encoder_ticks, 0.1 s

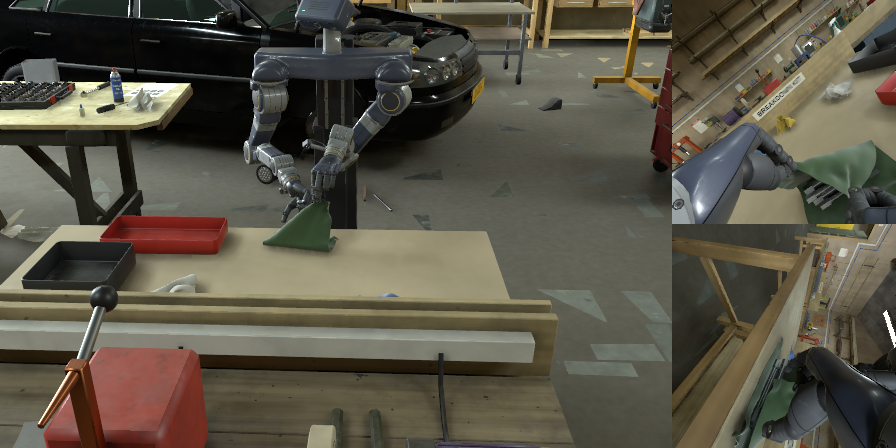R joints -30 -31 4 126 5 -28 -74, 392 -91 865, 84 -20 -50, 23 97 0, 53, tips 15 0 124, 15 93 125, 6 43 74, -10 40 66, -21 39 60. L joints 75 -40 -99 120 -31 -58 -15, 449 -25 966, 41 -11 -91, -87 24 -42, 0, tips 15 -45 124, 25 -44 124, 7 -50 126, -11 -43 56, -22 -42 51. Torso joints 563. Base. Camera 2278 143 1744, -90 -6 -43, -6 100 -1
1710,1696,2096,3477,2101,1730,1210,53,15,0,124,15,93,125,6,43,74,-10,40,66,-21,39,60,2898,1591,920,3416,1694,1388,1874,0,15,-45,124,25,-44,124,7,-50,126,-11,-43,56,-22,-42,51,563,0,0,2048

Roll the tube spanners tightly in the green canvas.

1710,1697,2096,3477,2100,1728,1210,53,15,0,124,15,93,125,6,43,74,-10,40,66,-21,39,60,2915,1639,877,3417,1697,1361,1923,0,19,-71,110,19,-34,119,4,-35,117,-11,-43,55,-21,-41,51,563,0,0,2048
